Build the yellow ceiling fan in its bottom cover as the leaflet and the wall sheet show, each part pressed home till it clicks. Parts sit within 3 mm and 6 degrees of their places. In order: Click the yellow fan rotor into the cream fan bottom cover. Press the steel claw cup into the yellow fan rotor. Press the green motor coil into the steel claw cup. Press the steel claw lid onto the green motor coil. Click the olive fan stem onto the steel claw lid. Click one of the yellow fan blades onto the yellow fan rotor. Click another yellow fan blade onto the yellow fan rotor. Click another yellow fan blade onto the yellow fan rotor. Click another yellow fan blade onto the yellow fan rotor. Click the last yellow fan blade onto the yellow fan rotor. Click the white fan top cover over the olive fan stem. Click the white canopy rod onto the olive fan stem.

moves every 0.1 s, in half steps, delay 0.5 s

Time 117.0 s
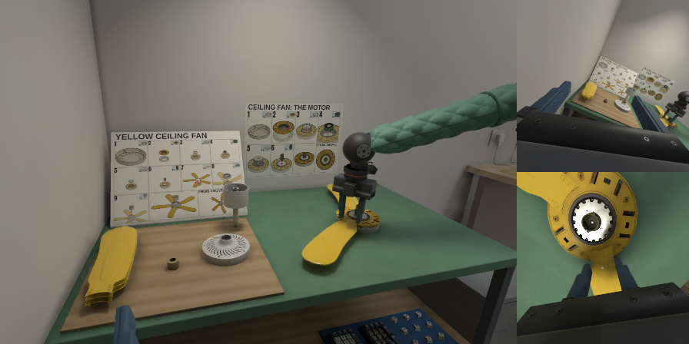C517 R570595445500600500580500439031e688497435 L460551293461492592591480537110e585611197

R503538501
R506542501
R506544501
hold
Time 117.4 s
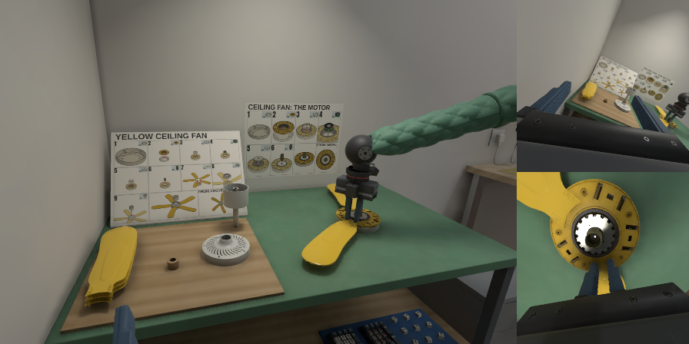C517 R572597448500600500580500439017e689497434 L460551293461492592591480537110e585611197

hold
R506532501e485500507
R506518501e493496504
R506488501
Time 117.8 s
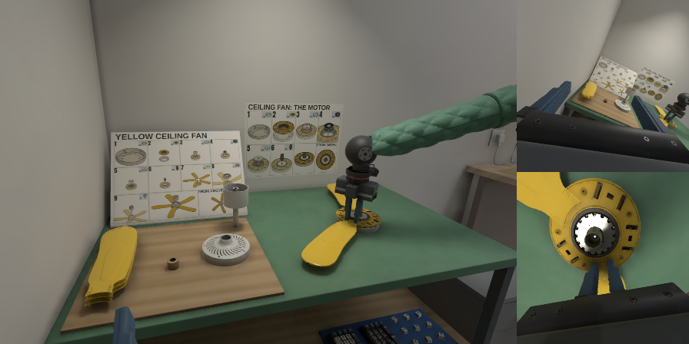C517 R572597448500600500580500439017e689498434 L460551292461492592591480537110e585611197

R502456499
R486428490500506500500
R467422478500516500540
R441436466500526500540
R422456457500534500540
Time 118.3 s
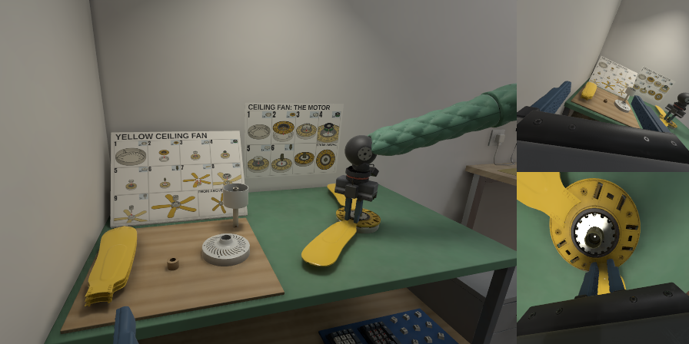C517 R572597448500600500580500439017e688497435 L460552293461492592591480537110e585611197

R411476451500538500540e412508536
R409486451500540500540e400508536
R412492453500540500530
R413496450498540501500
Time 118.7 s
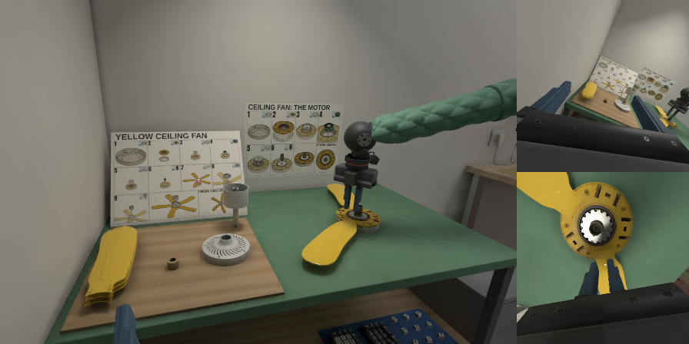C517 R568585446500600500576500435017e689495435 L460551293461492592591480537110e585611197

R415500449498538501500
R411500451501538502500e393518521
R409502451501540502500e387514518
R409502451500540500500
